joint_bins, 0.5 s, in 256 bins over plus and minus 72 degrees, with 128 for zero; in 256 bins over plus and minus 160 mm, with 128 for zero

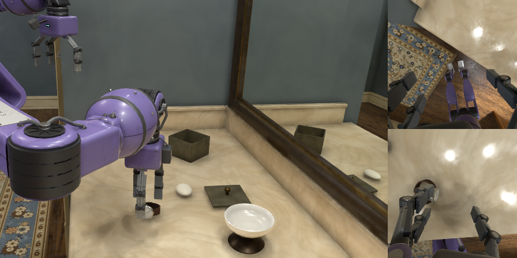R joints -32 76 54 125 87 -90 80, 299 -491 79, 0 -1 -100, -90 -44 1, 85. L joints 126 51 -64 102 -70 103 -96, 488 -20 307, 0 0 -100, 0 -100 0, 128. Torso joints 444. Camera -385 -984 584, 83 45 -34, 49 -87 6

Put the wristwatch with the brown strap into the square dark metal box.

135 140 121 125 131 132 135 169 128 128 128 128 128 128 128 255 128
